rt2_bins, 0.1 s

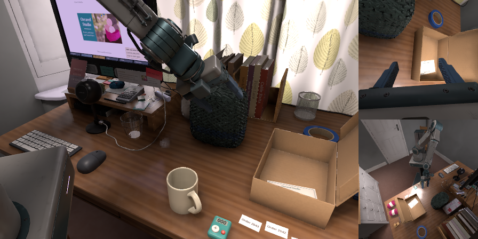R 557 217 255, 67 6 -74, 66 -50 55, 80. Camera 308 -265 524, 22 83 -52, 96 -29 -4

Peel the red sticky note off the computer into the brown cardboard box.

0 120 143 130 137 125 137 88
